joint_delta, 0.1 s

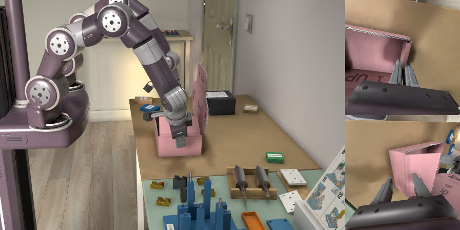R joints 13 25 28 97 58 47 -64, 459 -137 81, 12 61 -78, -11 79 60, 53. L joints -15 31 14 101 -7 31 22, 457 94 61, 6 5 -100, -1 100 5, 11. Torso joints 603. Base. Camera 328 -1465 646, 8 94 -34, 100 -8 1

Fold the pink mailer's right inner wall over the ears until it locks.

R449472510526530461518501 L498505502498498496504497 B500500500
